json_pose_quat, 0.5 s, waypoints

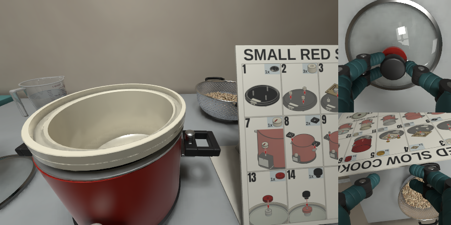R 437 -373 302, 0 0 -100, 11 99 0, 40, tips 0 -29 146, 12 28 147, -12 28 146. L 381 375 67, 0 -1 -100, -98 20 0, 26, tips 0 21 145, 12 -21 146, -12 -23 146. Base. Head -4 29. Camera 199 -6 272, 87 -6 -48, -7 -100 0
{"right": {"position": [0.437, -0.373, 0.302], "rotation": [0.001, 0.055, 0.998, -0.001], "gripper": 0.040, "thumb": [0.000, -0.029, 0.146], "index": [0.012, 0.028, 0.147], "middle": [-0.012, 0.028, 0.146]}, "left": {"position": [0.381, 0.375, 0.067], "rotation": [0.004, 0.633, -0.774, 0.002], "gripper": 0.026, "thumb": [0.000, 0.021, 0.145], "index": [0.012, -0.021, 0.146], "middle": [-0.012, -0.023, 0.146]}, "base": [0.000, 0.000, 0.000], "head": [-0.069, 0.505]}

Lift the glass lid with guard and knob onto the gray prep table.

{"right": {"thumb": [0.000, -0.029, 0.145], "index": [0.012, 0.028, 0.146]}, "left": {"gripper": 0.048, "thumb": [0.000, 0.034, 0.146], "index": [0.012, -0.032, 0.147], "middle": [-0.012, -0.033, 0.147]}}
